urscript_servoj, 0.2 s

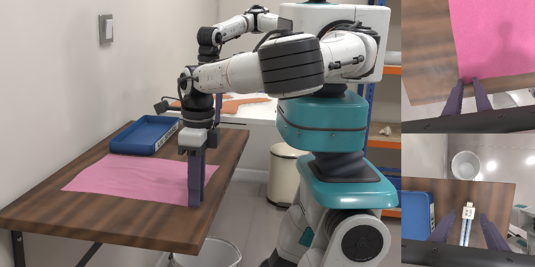R joints 107 75 -114 133 -92 82 -15, 324 -294 55, 0 0 -100, -95 30 0, 61. L joints 94 60 -108 127 83 -77 53, 352 240 13, 0 0 -100, -24 -97 0, 24. Torso joints 371. Base. Camera 349 1154 434, 0 -96 -29, -100 0 2
servoj([1.8688, 1.3004, -1.9812, 2.3232, -1.5990, 1.4259, -0.2552]) # right
rq_move(133) # right
servoj([1.6448, 1.0516, -1.8913, 2.2154, 1.4417, -1.3444, 0.9263]) # left
rq_move(208) # left
set_torso([0.371])
set_base([0.000, 0.000, 0.0000])

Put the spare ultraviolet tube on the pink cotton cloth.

servoj([1.8116, 1.2871, -2.0055, 2.3068, -1.6529, 1.3734, -0.2596]) # right
servoj([1.6417, 1.0496, -1.8938, 2.2130, 1.4404, -1.3430, 0.9259]) # left
